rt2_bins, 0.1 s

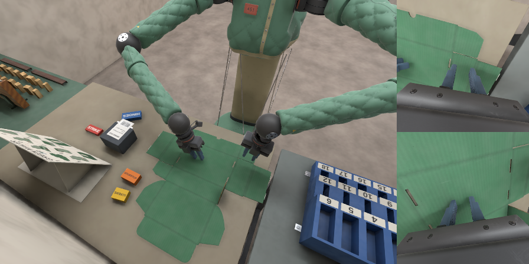R 770 -42 21, 1 37 -93, 1 93 37, 30. L 705 170 75, 1 -15 -99, 0 99 -15, 30. Base. Camera 1186 187 781, -56 -30 -77, -43 90 -3

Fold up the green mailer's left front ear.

0 128 128 128 128 128 128 184 118 133 118 132 128 128 185 128 128 128
